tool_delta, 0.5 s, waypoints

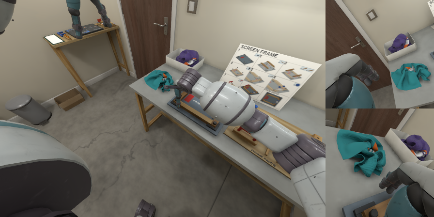R 98 534 514, 0 100 1, 4 -1 100, 119, tips 22 -13 152, 33 129 154, 9 129 154. L -270 155 527, 0 100 0, -46 0 -89, 119, tips 21 13 152, 30 -130 154, 6 -130 154. Base. Camera 601, 0 78 62, 100 0 0

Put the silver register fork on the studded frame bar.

R449464480500500507471t500518501i500483501m500484500 L500500500 B500500500
